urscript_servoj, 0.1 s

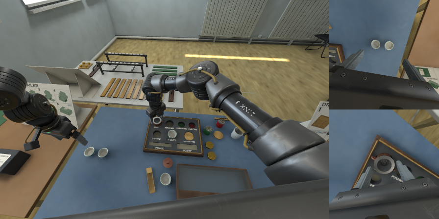R joints 87 -9 -120 58 -63 13 -53, 579 -9 73, 0 -1 -100, 54 -84 1, 68. L joints 122 53 -131 131 -67 5 144, 400 359 223, 0 0 -100, 31 95 0, 110. Torso joints 799. Base. Camera 127 -8 692, 65 -7 -76, -11 -99 0
servoj([1.5264, -0.1497, -2.0955, 1.0036, -1.1044, 0.2261, -0.9188]) # right
rq_move(98) # right
servoj([2.1238, 0.9290, -2.2852, 2.2826, -1.1685, 0.0789, 2.5079]) # left
rq_move(0) # left
set_torso([0.799])
set_base([0.000, 0.000, 0.0000])

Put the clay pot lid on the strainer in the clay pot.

servoj([1.5655, -0.0997, -2.0452, 1.1492, -1.1347, 0.1792, -0.8476]) # right
rq_move(191) # right
servoj([2.1243, 0.9281, -2.2847, 2.2842, -1.1687, 0.0787, 2.5104]) # left
set_base([0.000, 0.000, 0.0002])
